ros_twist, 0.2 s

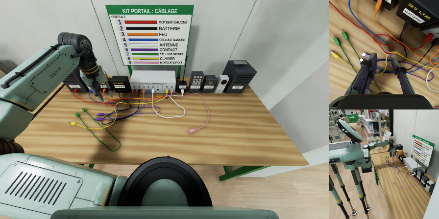R 654 307 115, 8 4 -100, 46 -89 0, 38. Base. Head 0 50. Camera 233 0 505, 64 0 -77, 0 -100 0

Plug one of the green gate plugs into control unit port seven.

twist: {linear: {x: -0.070, y: 0.219, z: -0.009}, angular: {x: -0.02, y: -0.02, z: 0.36}}
gripper: {position: 0.038}
cmd_vel: {linear: {x: 0.000, y: 0.000}, angular: {z: 0.00}}
head: {pan: 0.00, tilt: 0.00}
